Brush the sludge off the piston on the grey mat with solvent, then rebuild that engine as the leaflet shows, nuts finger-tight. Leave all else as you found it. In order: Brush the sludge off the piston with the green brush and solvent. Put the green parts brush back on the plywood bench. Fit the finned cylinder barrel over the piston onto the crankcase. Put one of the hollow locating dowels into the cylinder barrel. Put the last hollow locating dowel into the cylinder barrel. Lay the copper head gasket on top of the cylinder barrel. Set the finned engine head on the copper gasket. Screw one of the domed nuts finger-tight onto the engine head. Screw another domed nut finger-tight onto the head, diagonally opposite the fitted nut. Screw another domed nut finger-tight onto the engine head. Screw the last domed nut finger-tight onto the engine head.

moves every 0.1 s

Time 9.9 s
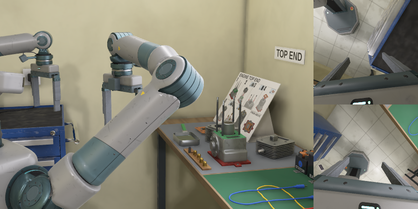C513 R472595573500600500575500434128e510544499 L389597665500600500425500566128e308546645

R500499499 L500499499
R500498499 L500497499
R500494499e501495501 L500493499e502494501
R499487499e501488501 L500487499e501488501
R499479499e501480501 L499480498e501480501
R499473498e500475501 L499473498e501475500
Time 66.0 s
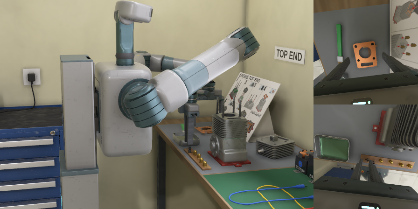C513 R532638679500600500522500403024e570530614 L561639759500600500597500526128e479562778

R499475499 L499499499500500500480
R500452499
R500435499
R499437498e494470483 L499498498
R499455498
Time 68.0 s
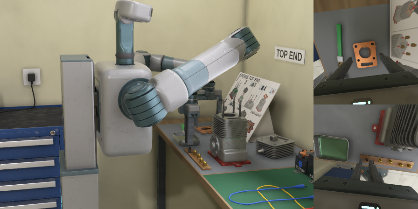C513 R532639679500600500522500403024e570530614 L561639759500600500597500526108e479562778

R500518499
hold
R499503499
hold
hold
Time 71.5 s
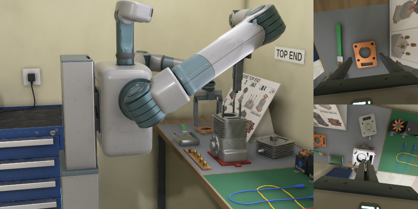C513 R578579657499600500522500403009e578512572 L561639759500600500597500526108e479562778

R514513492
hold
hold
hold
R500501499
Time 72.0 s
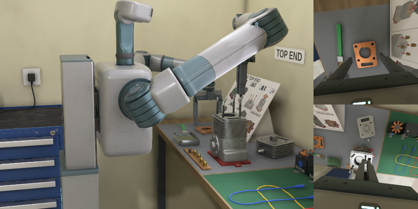C513 R580581656500600500522500403009e580515570 L561639759500600500597500526108e479562778

R500504500
R500507500
R499508500
R499508499
R499508499
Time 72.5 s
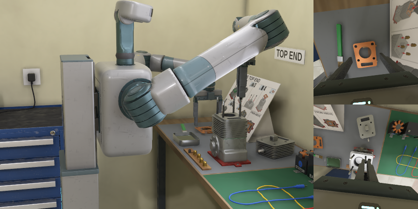C513 R581584656500600500522500403009e580516571 L561639759500600500597500526108e479562778

R499506499
hold
hold
hold
hold
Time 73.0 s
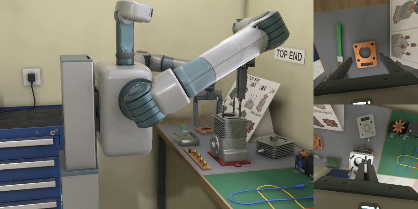C513 R581586657500600500522500403009e581517571 L561639759500600500597500526108e479562778

R499510498500497500500
R499521498500494500500
R499531498500492500500e509516503
R500534499500491499500
R499530499500491499500
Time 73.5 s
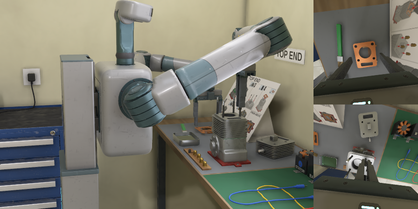C513 R581595656500600500531500405009e583521571 L561639759500600500597500526108e479562778

R499524499500491500500
R499515499501490500500
R500510499501489500500
R500506499500488500500
R500506499500488500500
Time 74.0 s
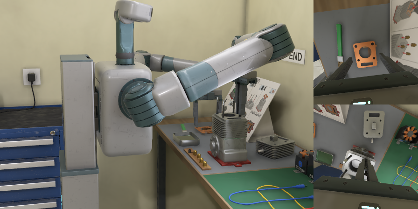C513 R581601656500600500543500410009e586526571 L561639759500600500597500526108e479562778

R500506499500487500500
R500505499500487500500
R500503499500490500500
hold
hold
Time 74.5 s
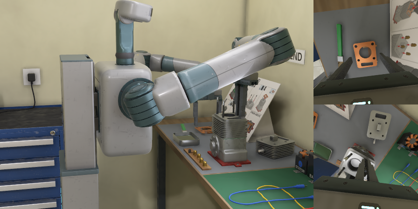C513 R581603657500600500557500418009e587529571 L561639759500600500597500526108e479562778

hold
hold
R500501498500500499515
hold
hold
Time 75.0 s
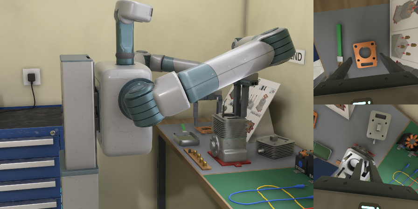C513 R581603656500600500557500418024e587529571 L561639759500600500597500526108e479562778

hold
R498490499
R498476499e494488500
R498455499501501500500e489478500
R496436500500502500500e484469501
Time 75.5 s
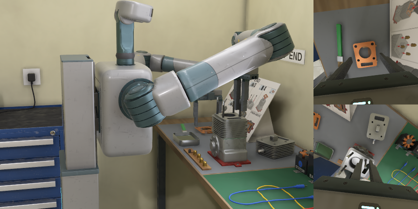C513 R581595656500600500557500418024e585525571 L561639759500600500597500526108e479562778

R482434503500507500500e480465506
R459449510500513500500e477464515
R437474516500519500500e476468523
R424497521500522500500e476473530
R423517521500524501500e478481535
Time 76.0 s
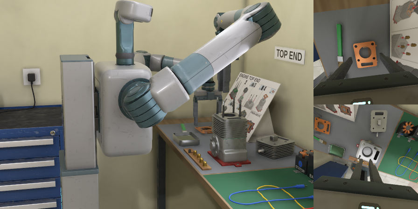C513 R564580661501600500541500409024e576511577 L561639759500600500597500526108e479562778

R427534520500524501500e480488538
R436550516500524501500e484496539
R447563513501524501500e488504540
R459573510501524501500e492512540
R469579507501524501500e495518540
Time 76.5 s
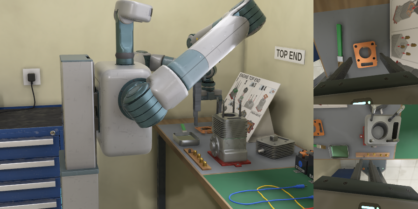C513 R538603669501600500504500400024e568508592 L561639759500600500597500526108e479562778

R478581505501524501500e496523540
R485581503501523501500e497526539
R490574501501521500500
R495562500501517500500
R497543499500512500500
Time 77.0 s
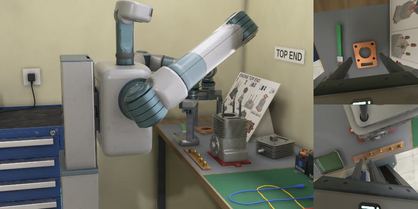C513 R533634670500600500474500403024e566517608 L561639759500600500597500526108e479562778

R499523499
hold
R499501499501501500500
hold
hold
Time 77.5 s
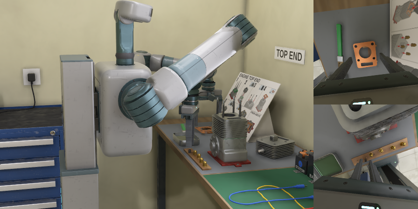C513 R533638670500600500470500405024e567520610 L561639759500600500597500526108e479562778

hold
R499506499
R500512499
R499515499
R500513499
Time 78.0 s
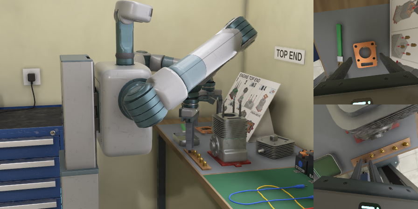C513 R533642670500600500470500404024e567521612 L561639759500600500597500526108e479562778

R499508499
R499504498
hold
hold
hold
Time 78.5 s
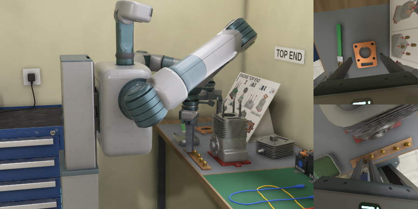C513 R533643670500600500470500405024e567523613 L561639759500600500597500526108e479562778

R500499499500500500476
hold
hold
R499499499
R499497499
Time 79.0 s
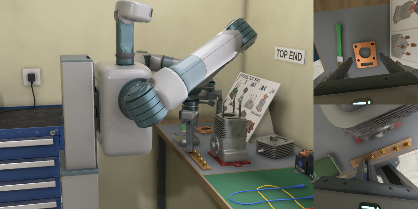C513 R533643670500600500470500405009e567523612 L561639759500600500597500526108e479562778

R499483499500499500500
R500465499500497500500e498483487
R502442498500493500500
R504426498500489500500
R508416498500487500500
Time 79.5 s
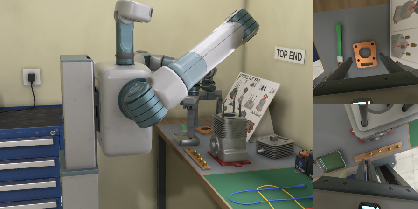C513 R534625670500600500478500402009e567515606 L561639759500600500597500526108e479562778

R512413497500486500500e501474463
R520414496500486500500e501477464
R529417496500486500500e502482466
R541425495499486500500
R550437494499487500500
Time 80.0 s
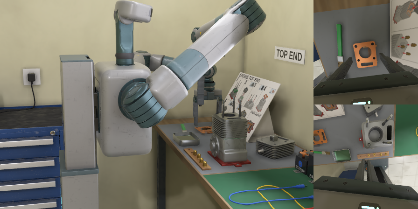C513 R545591670500600500498500400009e568506590 L561639759500600500597500526108e479562778

R552455493499488500500
R548472494500491499500
R532486495500494499500
R517494497
hold
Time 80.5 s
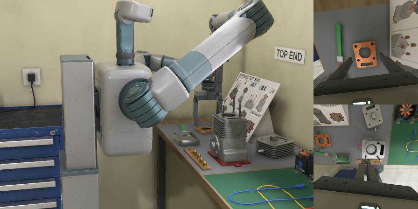C513 R560582668500600500508500400009e572508583 L561639759500600500597500526108e479562778

R500499499
hold
hold
R500502499
R500504499
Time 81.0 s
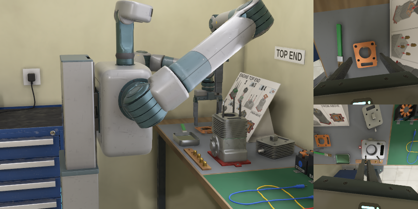C513 R560582668500600500508500400009e572508583 L561639759500600500597500526108e479562778

R500507499e501502503
R500508499
R499509499
R499508499
R499506499
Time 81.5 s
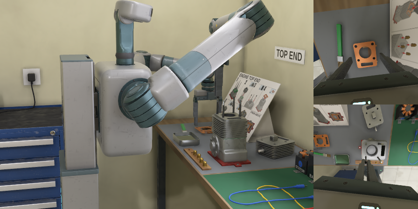C513 R560585668500600500508500400009e573509584 L561639759500600500597500526108e479562778

hold
hold
hold
R499510498500497500500
R499521499500494500500
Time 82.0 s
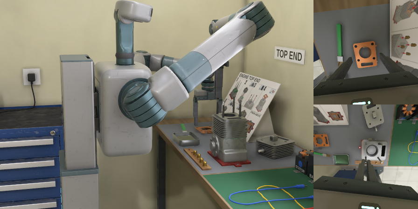C513 R560587668500600500510500400009e573510584 L561639759500600500597500526108e479562778

R499531499500492500500
R499534499500491500500
R499530499501491500500
R499524499500491500500e507514504
R499516499500490500500
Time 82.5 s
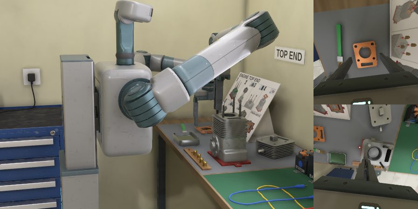C513 R560600668500600500522500403009e577517586 L561639759500600500597500526108e479562778

R499510499500489500500
R499507499500488500500
R500505498500488500500
R500505498501487500500
R500505498501487500500
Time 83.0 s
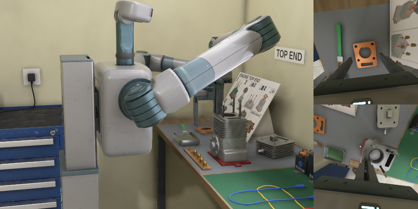C513 R560603668500600500537500407009e579520586 L561639759500600500597500526108e479562778

R499503499500490500500
hold
hold
hold
hold
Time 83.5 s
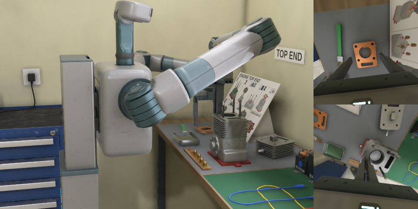C513 R560603668500600500545500411009e580521586 L561639759500600500597500526108e479562778

L499507499
L498514499
L498518499
L499516499
L500510499
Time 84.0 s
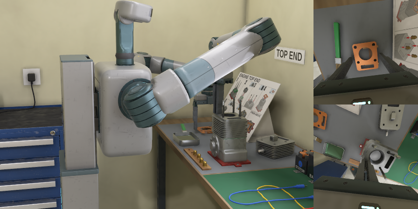C513 R560603668500600500545500411009e580521586 L561644759499600500597501526108e479564778

hold
hold
L499499499
hold
hold
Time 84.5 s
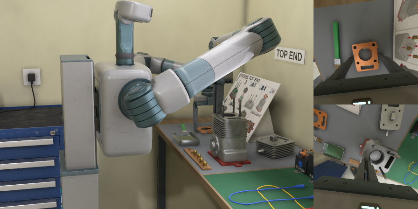C513 R560603668500600500545500411009e580521586 L561645759500600500597500526108e479564778

hold
R499502499501500500515 L500499499501500500497
hold
L500499499501500500497
hold
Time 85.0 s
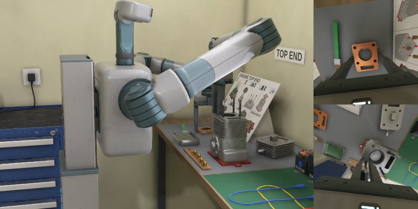C513 R560603668500600500545500411024e580522586 L561645759500600500597500526102e479564778

L499499499500500499497
hold
L499499499500500500497
hold
L499498499500500500497
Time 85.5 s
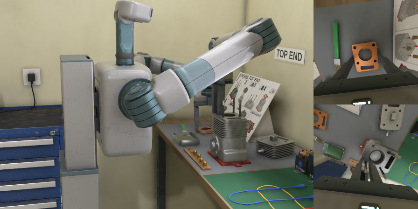C513 R560603668500600500545500411024e580522586 L561645759500600500597500526093e479564778

hold
L499498499500500500497
hold
R500498499 L500496499500500500497
R499484499 L500483498
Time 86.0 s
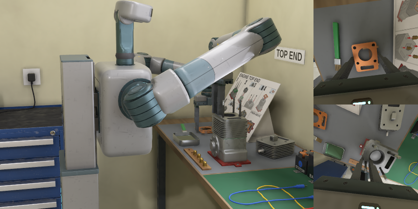C513 R560603668500600500545500411024e580522586 L561645759500600500597500526092e479564778

R499466498 L500465498
R499442495e487473493 L499444496500501500500
R499429488e484467486 L499429495
R501434467500499499500 L500420491
R503448443 L500418487e507472495
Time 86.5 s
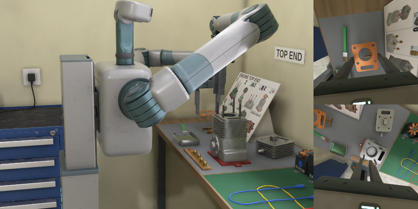C513 R560583665500600500545500411024e575512581 L561624758500600500597500525092e478558778

R506468423500498500500 L502419480e512469493
R507481413500498501500 L503420474e515466491
R507490410499497501500 L504425465e522466488
R506495410 L504431457500501500500e525466486
R506498410499498500500 L505443445e530466483
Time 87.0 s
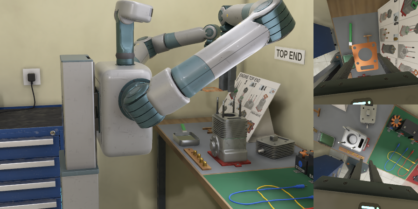C513 R564574629500600501548501413024e577509547 L563590745500600500597500525092e484545774

R506500409499498500500 L506455435e532467481
R506500408499498500500 L508471425e538470478
R506500408499497500500 L509483420500501501500e541473476
R506500408 L509493418e544475473
R506500409499498500500 L509497417e545476470
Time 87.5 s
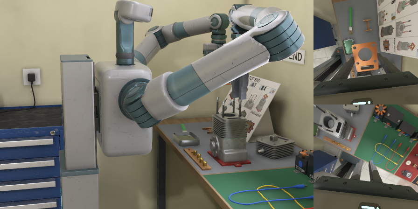C513 R567573592500600501551501414024e571518511 L567580714500600501597500524092e499532765

R506500410499498500500 L508499417e546477466
R505500414499498500500 L508500417e548478462
R504500426499498500500 L509500417e548478457
R503500441 L509500418499501499500e548479453
R502500464 L509500418e547480449
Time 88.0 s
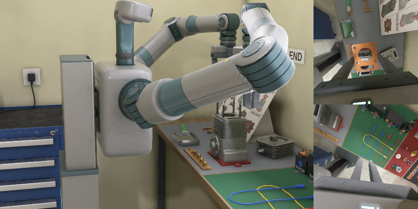C513 R569573561500600501553501416024e557532482 L571580680500600501597500523092e518522749

R501499482 L509499419e546482445
L509500419499501500500e544483441
L509500420e542486437
L509500420e539488435
L508499422e535490435
